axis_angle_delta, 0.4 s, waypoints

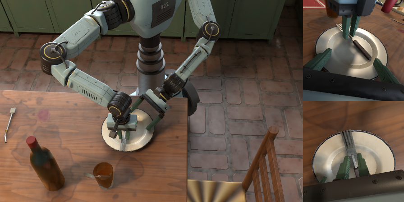R 378 -462 787, -1 -1 -100, -71 -70 1, 20. L 356 -359 791, -3 -89 -45, -100 3 0, 110. Camera 1025 -838 1909, -49 40 -77, 65 76 -2

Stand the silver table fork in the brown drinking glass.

right position: 0.0 -0.1 -0.4; gripper: 0.0
left position: 0.0 0.1 -0.3; rotation: 0.98 -0.20 -0.10 0.5; gripper: 11.0
